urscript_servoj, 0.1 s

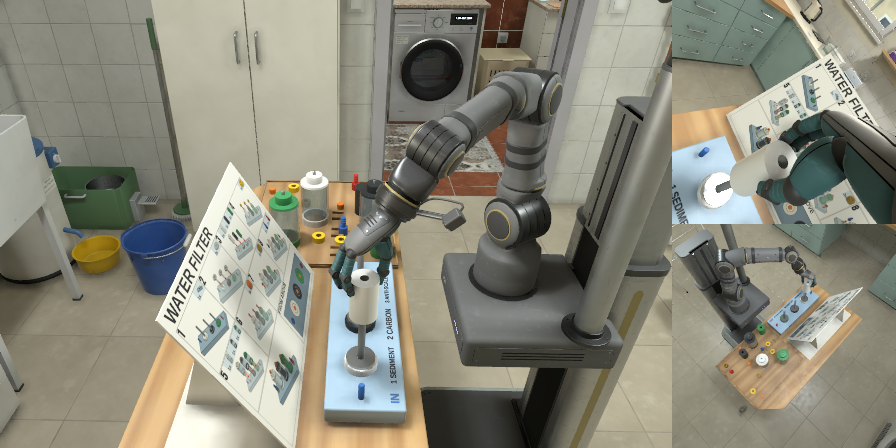R joints -121 -3 -71 96 -24 53 35, 382 307 207, 0 0 -100, 92 40 0, 35, tips 13 15 105, 20 62 105, 5 63 105. Torso joints 458. Base. Camera 408 883 684, 2 -84 -55, -100 -2 0
servoj([-2.1155, -0.0606, -1.2389, 1.6831, -0.4110, 0.9194, 0.6039])
rq_move(144)
set_thumb([0.013, 0.015, 0.105])
set_index([0.020, 0.062, 0.105])
set_middle([0.005, 0.063, 0.105])
set_torso([0.458])
set_base([0.000, 0.000, 0.0000])

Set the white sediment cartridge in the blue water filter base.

servoj([-2.1127, -0.0556, -1.2440, 1.6922, -0.4039, 0.9062, 0.5980])
rq_move(191)
set_thumb([0.015, 0.035, 0.100])
set_index([0.019, 0.052, 0.103])
set_middle([0.005, 0.052, 0.102])
set_base([0.000, 0.000, 0.0001])
